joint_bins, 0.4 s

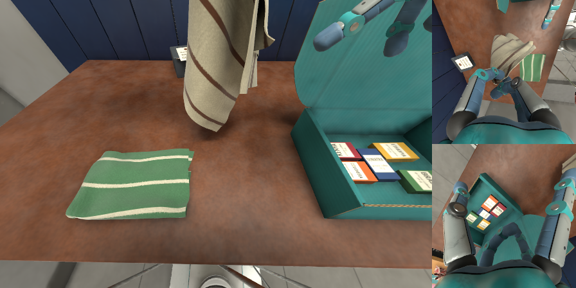R joints 67 56 -55 139 90 -100 96, 296 -190 232, 1 -1 -100, 100 -4 1, 93, tips 0 -76 122, 96 0 109, 0 30 123, 16 0 92. L joints 107 27 -66 97 -82 95 -44, 381 -24 379, 20 -3 -98, -74 -66 -13, 64, tips 0 -19 97, 8 0 120, 0 -97 107, -6 0 119. Torso joints 500. Base. Head 0 52. Camera 151 0 287, 61 0 -79, 0 -100 0

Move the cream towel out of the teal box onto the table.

128 128 128 128 128 128 128 187 128 128 128 128 128 128 128 128 128 128 128 128 127 127 127 123 127 128 120 130 128 128 127 128 128 128 128 128 128 128 128 128 128 128 128 128 128 128
